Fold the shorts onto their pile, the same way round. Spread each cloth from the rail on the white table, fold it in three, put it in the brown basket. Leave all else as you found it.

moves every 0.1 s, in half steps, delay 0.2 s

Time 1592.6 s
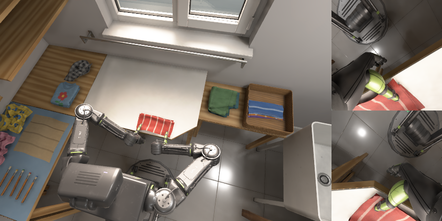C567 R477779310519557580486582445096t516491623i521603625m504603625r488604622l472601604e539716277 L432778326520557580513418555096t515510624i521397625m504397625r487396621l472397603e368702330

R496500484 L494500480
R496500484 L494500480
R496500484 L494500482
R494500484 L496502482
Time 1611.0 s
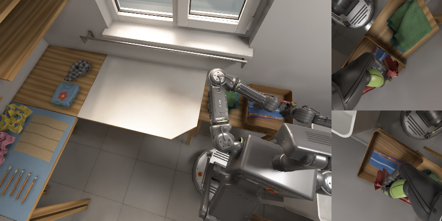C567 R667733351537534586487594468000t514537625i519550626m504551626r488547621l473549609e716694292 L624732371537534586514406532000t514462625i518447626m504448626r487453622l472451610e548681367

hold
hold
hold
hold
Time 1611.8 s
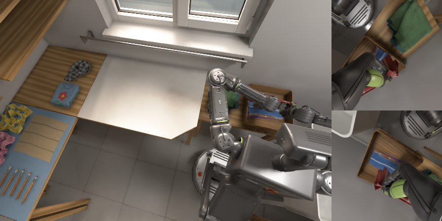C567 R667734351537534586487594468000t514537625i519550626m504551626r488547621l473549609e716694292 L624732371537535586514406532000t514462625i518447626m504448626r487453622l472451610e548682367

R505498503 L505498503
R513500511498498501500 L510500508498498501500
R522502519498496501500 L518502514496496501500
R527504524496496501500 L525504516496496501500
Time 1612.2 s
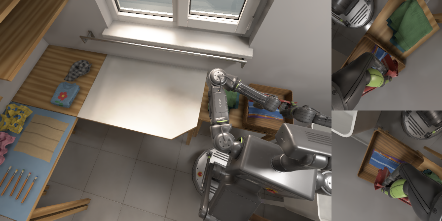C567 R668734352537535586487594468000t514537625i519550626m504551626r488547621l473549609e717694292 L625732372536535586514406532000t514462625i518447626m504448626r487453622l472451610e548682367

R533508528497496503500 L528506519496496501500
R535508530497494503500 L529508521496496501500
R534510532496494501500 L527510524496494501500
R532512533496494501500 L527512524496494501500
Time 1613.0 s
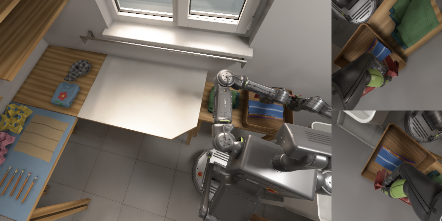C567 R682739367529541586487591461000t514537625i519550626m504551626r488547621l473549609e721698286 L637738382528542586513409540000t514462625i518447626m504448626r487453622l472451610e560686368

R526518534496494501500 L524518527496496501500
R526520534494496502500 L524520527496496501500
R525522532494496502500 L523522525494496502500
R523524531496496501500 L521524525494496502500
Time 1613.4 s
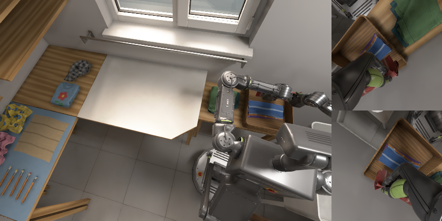C567 R688743373526545586488590457000t514537625i519550626m504551626r488547621l473549609e720699286 L642742388525545586513410543000t514462625i518447626m504448626r487453622l472451610e564688368

R521526532496496501500 L519526524496496501500
R517528531496496501500 L515528525496496501500
R514530529496496501500 L511530526496498501500
R509532526494496502500 L509532525496498499500
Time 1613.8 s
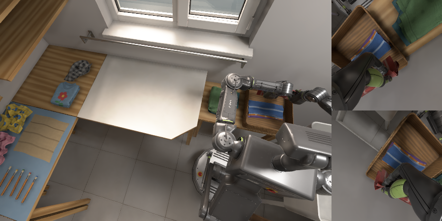C567 R693751382522549585488587453000t514537625i519550626m504551626r488547621l473549609e718703290 L648749394521549585513413547000t514461625i518447626m504448626r487453622l472451610e571693367

R504534524494498502500 L506534523494498500500
R504536524496500501500 L502538522494500502500
R504540522496500501500 L504540522496500501500
R503540520494500502500 L503540520496500501500e517522495
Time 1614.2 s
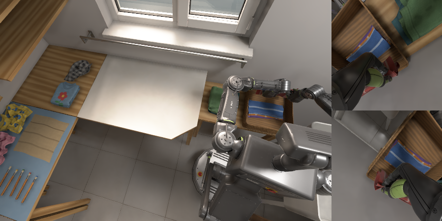C567 R695759388520552583487585449000t514537625i519550626m504551626r488547621l473549609e714706295 L650757400520553583513415551000t514461625i518447626m504448626r487453622l472451610e574699366

R503538518494500500500e478510525 L503538518494500502500e512518492
R502532514494500500500 L502530516494500500500
R501520512 L501522512496500499500
R500518506498500501500 L498518507
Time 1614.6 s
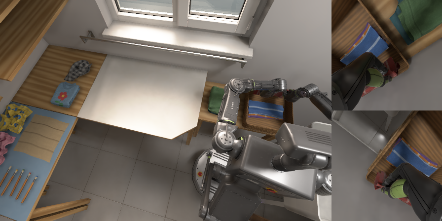C567 R696768392520556580487583445000t514537625i519550626m504551626r488547621l473549609e710709299 L651766404519556580513417555000t514461625i518447626m504448626r487453622l472451610e577703365

R499506502 L499508502
L500502500500502500500
hold
hold
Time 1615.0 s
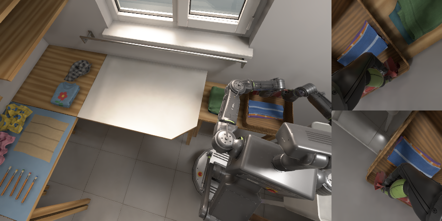C567 R697771393519557580487582445000t514537625i519550626m504551626r488547621l473549609e709710301 L651769406520557580514418555000t514461625i518447626m504448626r487453622l472451610e578705365

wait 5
R496500495498500501500 L496500493498498501500
R495504491496500501500 L495502489496498501500
R494506485496500501500 L493506483496500501500
R492508479496502501500 L490508480496500501500
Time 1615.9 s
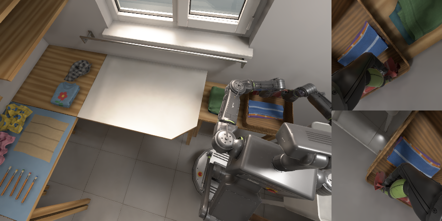C567 R696771392519558579486581443000t514537625i519550626m504551626r488547621l473549609e709711300 L651769405519558579514419557000t514461625i518447626m504448626r487453622l472451610e578705365

R491512475494502502500 L489510474494500502500
R491512475492500502500 L491512474492500502500
R491512474492500502500 L492512471492500502500
R490512472494500502500 L492512471494500500500
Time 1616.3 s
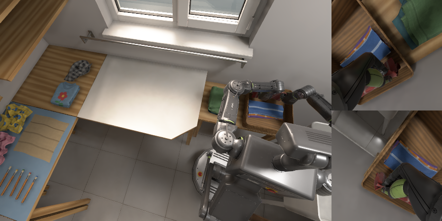C567 R695774388519561577485579441000t514537625i519550626m504551626r488547621l473549609e710711299 L649772400519561577515421559000t514461625i518447626m504448626r487453622l472451610e576706365

R492512471494500502500 L492512471494500500500
R492510471494500502500 L492510471494500502500
R492508471494500502500 L490508472494500502500
R492508469492500502500 L490506472492500502500
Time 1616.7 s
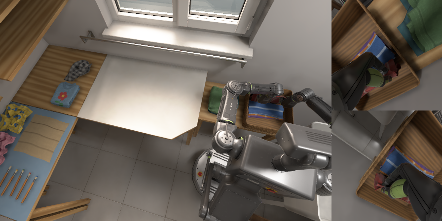C567 R693777382518565574484576437000t514537625i519550626m504551626r488547621l473549609e712713297 L648775394518565574515424563000t514461625i518447626m504448626r487453622l472451610e575708365

R490506470492500502500 L492506469492498502500
R490504472492500500500 L492504469494498502500
R492502471494500500500 L490504472494500502500e496498501
R493502475494500502500 L491502474494500502500
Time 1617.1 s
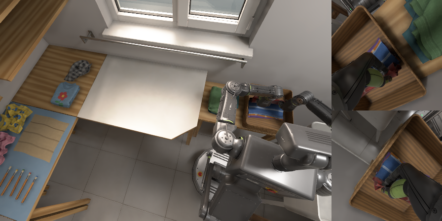C567 R691779375517570570483572432000t514537625i519550626m504551626r488547621l473549609e714713294 L646777387516569570516428568000t514461625i518447626m504448626r487453622l472451610e574709365

R494502479 L494500479496500501500
R494500485496500501500 L496500485496500501500
hold
hold
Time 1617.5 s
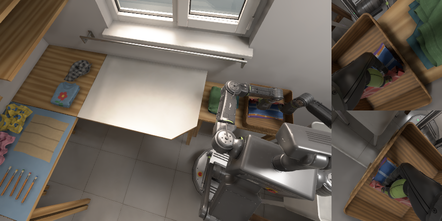C567 R690780370517572567482569430000t514537625i519550626m504551626r488547621l473549609e715713292 L645778382516572568517431570000t514461625i518447626m504448626r487453622l472451610e573709366

hold
hold
R498498494 L496498495
R497500490 L497500490498500499500
R496502485498500501500 L494504487
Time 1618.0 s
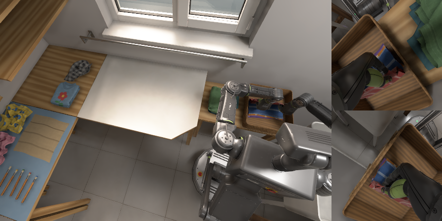C567 R690780370517572567482569430000t514537625i519550626m504551626r488547621l473549609e715713292 L645778382516572567517431570000t514461625i518447626m504448626r487453622l472451610e573709366

R493504481496498501500 L493506483498502501500
R492506479 L492506479496502501500
R492506477496500501500 L492506477
R494506477496500501500e505496495 L492506477496500499500
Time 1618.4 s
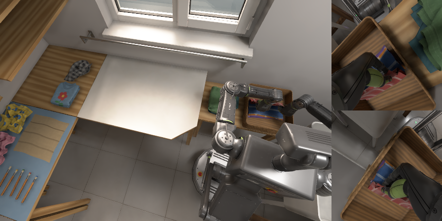C567 R690781367516573566482568429000t514537625i519550626m504551626r488547621l473549609e716714291 L644779379516573566517432571000t514461625i518447626m504448626r487453622l472451610e572710366

R494506477496500501500 L492506477494500502500
R494506477494500502500 L494506477494500502500
R494508477494500500500 L494506477494500502500
R494506479496500499500 L494506479
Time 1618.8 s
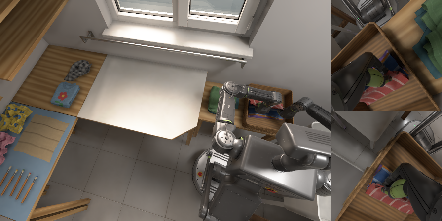C567 R688783362515576564482565427000t514537625i519550626m504551626r488547621l473549609e718714288 L643781374516576563518435574000t514461625i518447626m504448626r487453622l472451610e572711366

R493504481496500501500 L495504481496500499500
R494502485496500501500 L496504485
R495502491 L495502489498500501500
R498500494498500501500
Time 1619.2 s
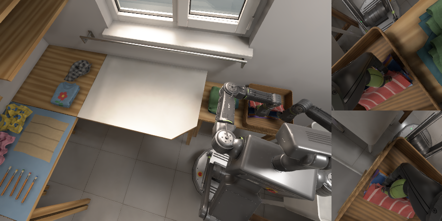C567 R687785357515578561482563424000t514537625i519550626m504551627r488547621l473549609e718714287 L642783369516578560518438576000t514461625i518447626m504448626r487453622l472451610e571713366

hold
hold
hold
hold
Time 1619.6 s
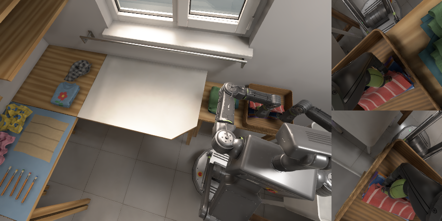C567 R687785356515579560481562424000t514537625i519550626m504551627r488547621l473549609e718714287 L642784368515579560519438576000t514461625i518447626m504448626r487453622l472451610e571713366

hold
R496498499
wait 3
Rm500491495 Lt504471487i502518493m500508496
R500498500t503520492i501491496m500497497r499505501l498505500 L498500499498500501500t503480492i502511496m500502498r500495500l499495500
R500496500t502502497i502506500m500509499r499512501l498515501 L498498499t502499498i503496500m500492500r500489500l499489501
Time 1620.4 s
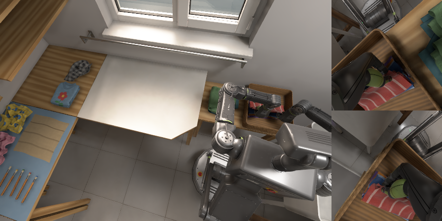C567 R687785356515579560482562424000t514537625i519550626m504551627r488547621l473549609e718714287 L642784368515579560519438576000t513461625i517447626m504448626r487453622l472451610e571713366

Rt501489500i501516500m500514500r500516501l499522501 Lt502512499i503486500m500486499r499477502l499483500
R498494499498500501500t501486500i500516499m500515499r500518500l501516500 L498494499498500501500t501515500i502486499m500485500r500483500l500484500
R498494499496500501500t500486501i500514500m500511500r501509499l501507499 Lt500514500i501487499r501491499l501490499
R497494497496500501500t500494500i500505500m500505500r500505499l501502499 L497496497496500501500t500506500i501495499m500496500r501498498l501494499
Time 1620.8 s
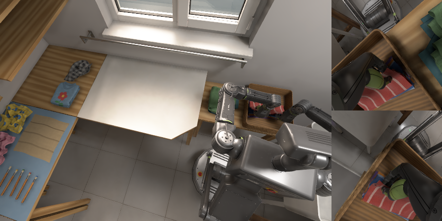C567 R687785356514579559481561423018t515531624i521563625m504564626r487563622l471569610e718714287 L641783368515580559519439577018t515469624i520437626m504436625r487433623l471435610e571713366

R496496495496500501500t500499500m500501500 L496496495t500501500
R496496493496500501500 L498494492496500501500r500499500l500499500
R495496491496500499500 L495494491494500502500
R497496488494500500500 L495496489494500502500
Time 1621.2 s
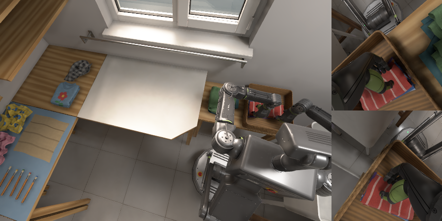C567 R687785355514581557481559421028t515525624i521569625m504568625r487568621l472571609e718714288 L641783367514581557520442579029t515475624i521432625m504432625r488432621l472429609e571713366

R494496487492500502500 L494498487492500502500
R493498483490500503500 L495498483490500501500
R495498481490500503500 L495500481490500501500
R495498481490500503500 L493500481492500502500
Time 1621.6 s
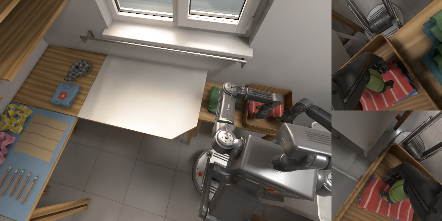C567 R686784352513584552480554418028t515525624i521568625m504568625r487568621l472571609e718714288 L641783364513585551520447582028t515475624i521432625m504432625r488431621l472429609e571714366

R495498483492500502500 L493498483492500502500e500498500
R493498483494500502500 L493498483492498502500
R493498483494500502500 L494498485
R496498486494500500500 L496498485496500501500
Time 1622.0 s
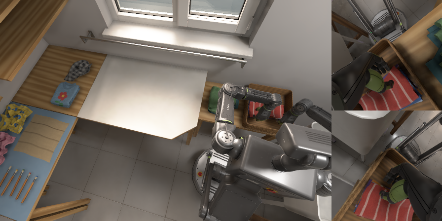C567 R685784348511587547479548415028t515525624i521568625m504568625r487568621l472571609e718714287 L640783360512588546521452585028t515475624i521432625m504432625r488431621l472429609e571714366

R497498488496500499500 L497496488496500501500
R495498491 L495496491
R496496493 L496496493
hold
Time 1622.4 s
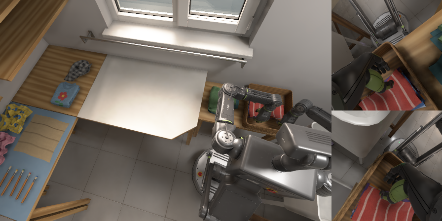C567 R685785346511589544479546413028t515525624i521568625m504568625r487568621l472571609e718714287 L639783358511589544521454587028t515475624i521432625m504432625r488431621l472429609e571714365

hold
hold
R498488501t500489500i500511500m500512500r500512500l500511500 L498488499t500512500i500488501m500488501r500487500l500487500
R501474502502500499500t500479500i500521500m500519500r500519501l500521499 L498478499502502499500t500521500i500479501m500480501r500481501l500482500
R501462502504500501500m500519500r500519500 L498466501504500499500m500481500r500482500
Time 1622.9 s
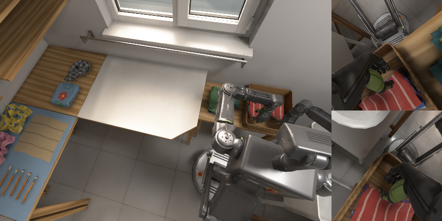C567 R684784345511589544479546413028t515525624i521568625m504568625r487568621l472571609e719714287 L639783357511589544521454587028t515475624i521432625m504432625r488431621l472429609e570714366

R501452504506502500500 L496456501506500498500i500490499r500490500l501493499
R503442503508502498500 L497446503508502498500l500497499
R502440501510502497500 L495442505510502497500l500497499
R502438499514504496500e511468487 L490442509514502496500e491456506
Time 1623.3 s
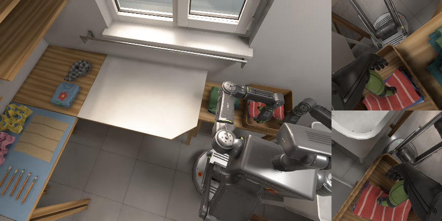C567 R685775346511587548479549415069t515505625i521589626m504589625r487589621l472592608e720709285 L639774358512587547521451585069t515495625i521411626m504411625r488411622l473411609e569709367

R502440499515504496500 L487440512515504496500e485456506
R501440498515504496500 L481440513515504496500e479462506
R501440498515506496500 L479442516515504496500
R501444496515506496500 L477444515515506496500
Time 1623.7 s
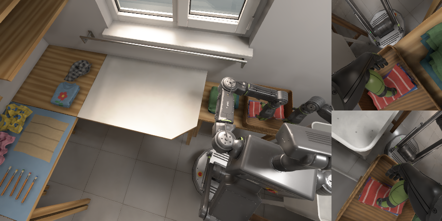C567 R686762347515582556478558421070t515504624i521589625m504589625r487590621l472592608e723703281 L637761360516582556522442579070t515496624i521411625m504410625r488411622l472408608e566700368

R502446493515506494500 L474446511515506496500
R501448489513506494500 L469448508513506494500
R501448487514506496500 L467450509513506494500
R500450484514506496500 L463450510514504496500
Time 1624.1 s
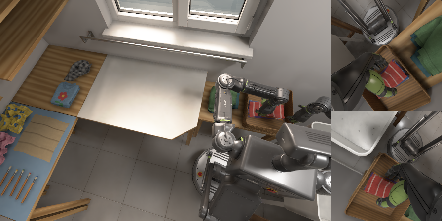C567 R687750346521574564477568430070t515504624i521589625m504589625r487590621l472592608e725698277 L632749364521574564523433570070t515496624i521411625m504410625r488411622l472408608e559693369

R501450479513506494500 L459452509514504496500
R498456478511504495500 L458456507512506497500
R498462478509504495500 L462462506512504497500
R499470482508504498500 L470470504510502497500
